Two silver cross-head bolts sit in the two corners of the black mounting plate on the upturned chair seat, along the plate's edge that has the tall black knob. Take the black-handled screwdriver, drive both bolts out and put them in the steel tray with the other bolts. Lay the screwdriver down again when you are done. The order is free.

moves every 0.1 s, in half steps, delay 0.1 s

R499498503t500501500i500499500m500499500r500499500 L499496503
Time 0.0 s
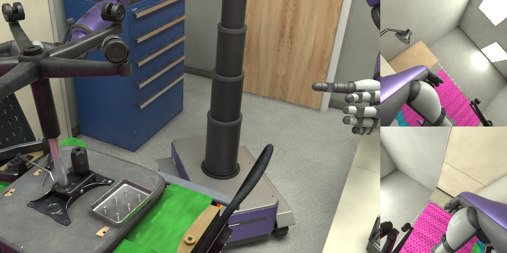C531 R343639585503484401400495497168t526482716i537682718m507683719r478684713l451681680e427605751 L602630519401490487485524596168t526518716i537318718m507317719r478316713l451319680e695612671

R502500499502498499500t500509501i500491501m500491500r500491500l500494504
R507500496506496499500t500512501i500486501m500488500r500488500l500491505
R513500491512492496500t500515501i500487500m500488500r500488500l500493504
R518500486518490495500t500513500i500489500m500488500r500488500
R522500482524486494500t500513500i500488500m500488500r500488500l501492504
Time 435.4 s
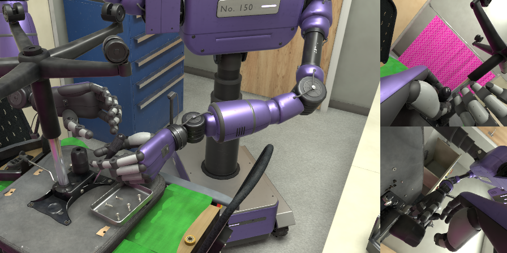C531 R429672528555500417583500555054t526542717i537622719m507622719r478623713l452626691e356557615 L430692519401515495495500600010t526441717i528386721m510424630r483430616l463432605e607674607

Lt500500501
Ll500499500
hold
L500498500i501500500
Ll500500499
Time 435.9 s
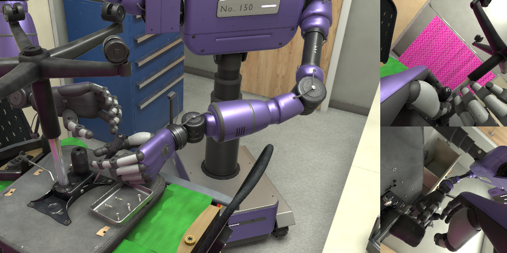C531 R429672528555500417583500555054t526542717i537622719m507622719r478623713l452626691e356557615 L429691519401515495495500600011t526442718i528386721m510424630r483430616l463431605e607674607

Lm500500499
hold
Lt500500499
hold
Lm500501500
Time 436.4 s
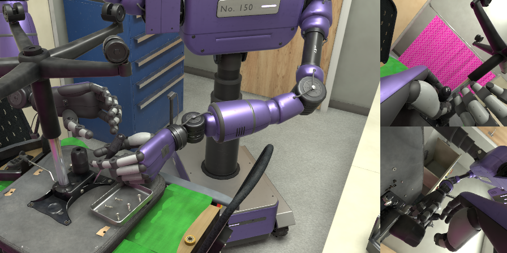C531 R429672528555500417583500555054t526542717i537622719m507622719r478623713l452626691e356557615 L430692518401515495495500600011t526442717i529386721m510423630r483430616l462432604e607674607

Ll501500500
hold
hold
hold
Ll500501501
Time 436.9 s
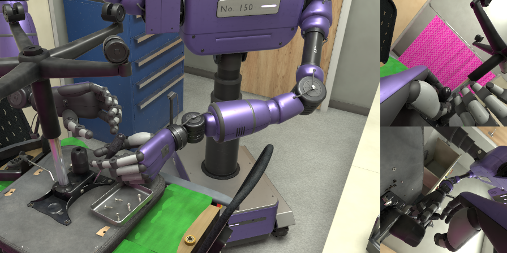C531 R429672528555500417583500555054t526542717i537622719m507622719r478623713l452626691e356557615 L429692518401515495495500600011t526442717i529386721m510424630r483430616l463432604e607674607

hold
Lm501500500
Lt500499500
hold
Lt501499500l501499500
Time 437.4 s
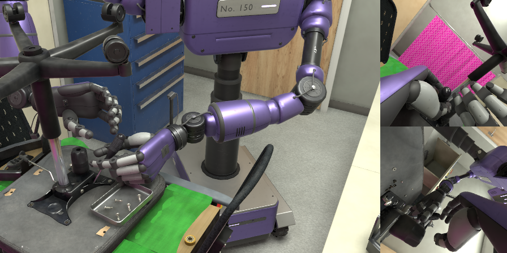C531 R429672528555500417583500555054t526542717i537622719m507622719r478623713l452626691e356557615 L429692518401515495495500600010t526442717i529386721m511424630r483430616l463432605e607674607

L502498504499498498500
L505498502500498496500e500498500
L508500502501498493500e504492495
L510500502502496492500t500499501i499500500
L510502502502496490500m501500500e508476485
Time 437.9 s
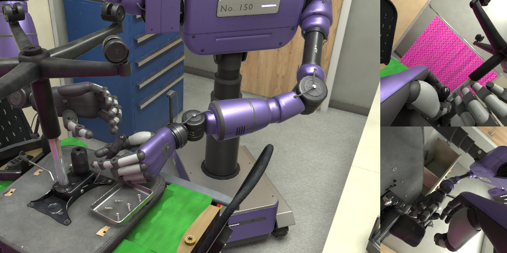C531 R429672528555500417583500555054t526542717i537622719m507622719r478623713l452626691e355557615 L431692518402519493493500600010t527441717i529386721m511424630r483430616l463432605e609671605

L511502503502496487500e509474484
L513504502501496486500i499500500e508474485
L513504502501496486500e506474486
L510502502502496487500t500500499l500500499e504476486
L507502505502498487500m499500500e503480489
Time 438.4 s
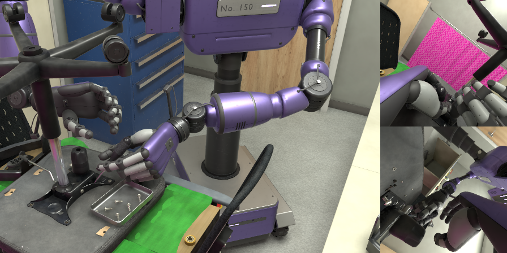C531 R429672528555500417583500555054t526542717i537622719m507622719r478623713l452626691e355557615 L435694518405530488487499599010t527441718i527386721m512424630r483430616l463432605e611665602

L506502503501498488500t500501499e501488493
L505500502500498491500
L502498504m499499500
Lt500501501
hold
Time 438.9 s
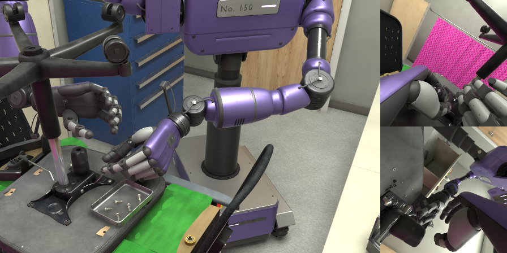C531 R429672528555500417583500555054t526542717i537622719m507622719r478623713l452626691e356557615 L437696518408537486485499599011t527442717i527386721m511423630r483430616l463432604e611663601

hold
L502500504501500497500m499500500e499506503
L506500503501498493500m499501500e500506504
L508500502502496490500e498500501
L508502502501496488500t500499499e496494497
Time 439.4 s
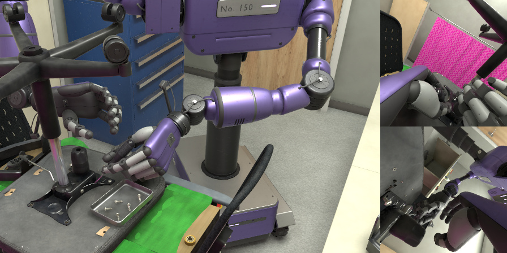C531 R429672528555500417583500555054t526542717i537622719m507622719r478623713l452626691e355557615 L438696518409540485484499599012t526443718i527386721m510423630r483430616l463432604e611664601

L508504502501496486500i501500500e496492497
L509502504501496486500
L507500505501498488500e495496498
L506502503502498490500t499498500e495504503
L505504502502498492500
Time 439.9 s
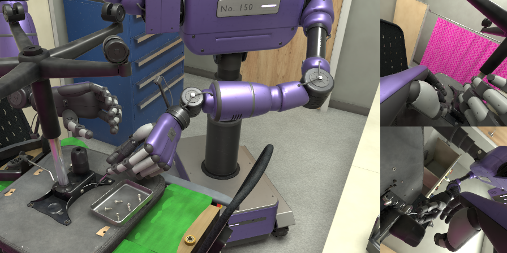C531 R429672528555500417583500555054t526542717i537622719m507622719r478623713l452626691e355557615 L440698518415550483480500598012t527443717i529386721m510424630r483430616l463432604e610663601

L504500503501498493500i501500500
hold
Lm500501499
hold
Lm501501499
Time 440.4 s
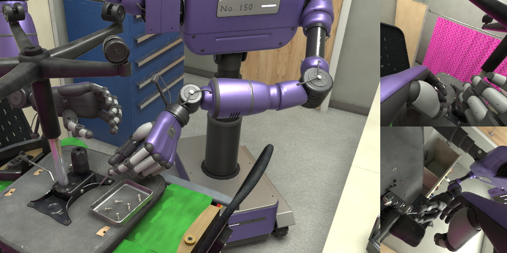C531 R429672528555500417583500555054t526542717i537622719m507622719r478623713l452626691e355557615 L441698518417553482479500598011t526443718i530387721m510424630r483430616l463432604e609662600

L501498502t499498499
L505496504503504496500
L508492507506506494500m501500499
L509490509506508494500t500498500
L507490510505508493500
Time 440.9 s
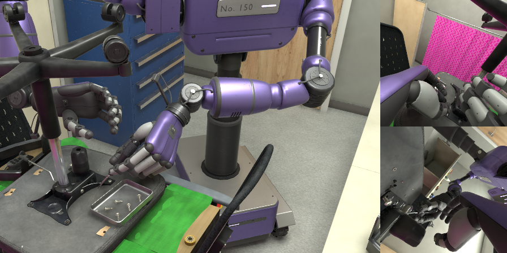C531 R429672528555500417583500555054t526542717i537622719m507622719r478623713l452626691e355557615 L442698519418555486482498598011t526442717i530387721m511424630r483430616l463432604e612659598

L504492507503506494500i498501499
Li498503499
Li499502500
Li499501500
Lt500501500i499502500
